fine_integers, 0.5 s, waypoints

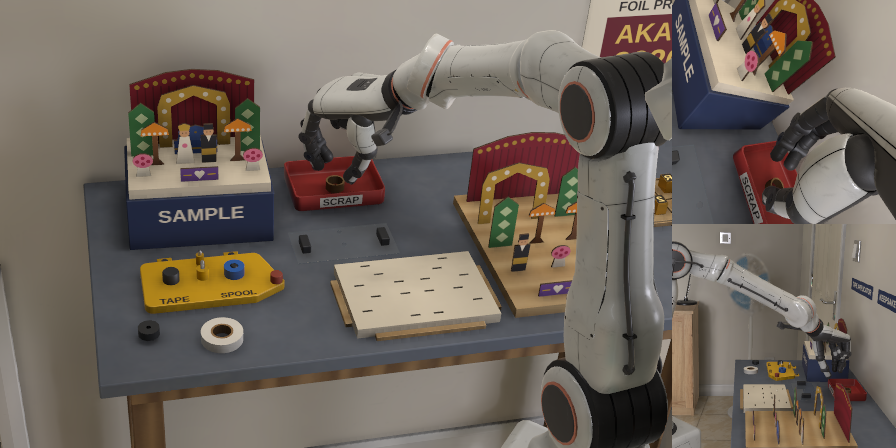R 613 -310 86, 16 -17 -97, 98 -4 17, 32, tips 21 40 177, 33 93 178, 9 93 178, -14 58 87, -31 57 78. Camera -136 987 1025, 41 -71 -58, -85 -52 4
61285,-30985,8570,21118,19922,40,3245,2147,3956,17697,3322,9314,17808,912,9348,17787,-1387,5791,8706,-3074,5688,7814

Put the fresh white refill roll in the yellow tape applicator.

55349,-12880,8544,23545,19018,40,3214,2150,3956,17691,3318,9321,17773,915,9320,17749,-1383,5758,9301,-2970,5571,8389
